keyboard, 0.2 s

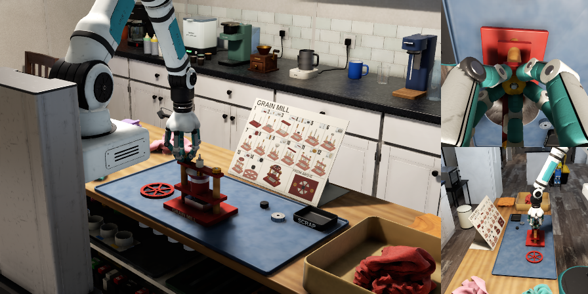R -114 629 1673, 0 100 0, 100 0 -7, 21, tips 0 -18 146, 17 -6 146, 10 15 146, -10 16 146, -18 -5 147. Base. Camera 804, 0 34 94, 100 0 0

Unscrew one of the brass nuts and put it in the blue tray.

> q23 x15
